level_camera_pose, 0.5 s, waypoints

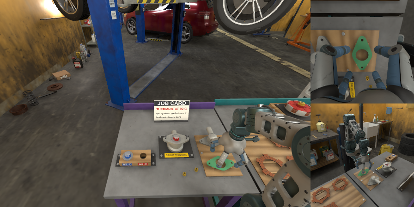R 338 621 376, 0 100 0, -69 0 -72, 96, tips 0 -57 157, 57 0 157, 0 58 157, -58 0 157. Base. Camera 1557, 0 61 79, 100 0 0
R585655344500600500431500428096t500500500i500500500m500500500r500500500 B500500500

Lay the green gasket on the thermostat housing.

R584663344500600500431500428088t500504500i494500500m500494500r506500500
